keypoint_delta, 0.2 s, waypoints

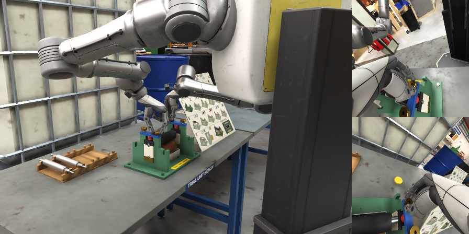R -15 361 1331, 0 100 -1, -43 1 90, 15, tips 16 34 134, 26 65 135, 5 66 135, -11 46 60. L -71 362 1129, 0 100 0, -100 0 -9, 13, tips 16 -36 133, 27 -68 136, 3 -62 134, -11 -46 60. Base. Camera 539, 1 26 97, 100 -2 0

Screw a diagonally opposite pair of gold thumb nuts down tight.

R500500501494500513507500487t504541479i496479491m500480490r500500500 L503498499512501502486501499t505460479i495525489m502514492r500501500 B500500500
